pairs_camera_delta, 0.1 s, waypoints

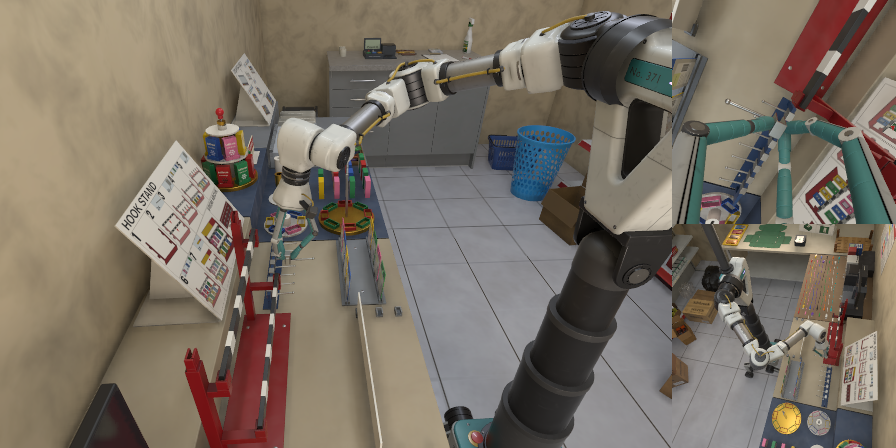R -124 73 939, -18 82 54, -98 -12 -15, 6, tips 0 -19 198, 4 3 199, -3 3 200. Base. Camera 760, 0 -83 -55

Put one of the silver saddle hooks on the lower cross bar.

position x=-3 y=+29 z=-57 rotation rx=-0.1 ry=+0.7 rz=-0.3 grip=+12 thumb thumb_x=+0 thumb_y=+18 thumb_z=-6 index index_x=-22 index_y=-13 index_z=-12 middle middle_x=+24 middle_y=-15 middle_z=-13 | base forward=+0 left=+0 turn_left=+0.0
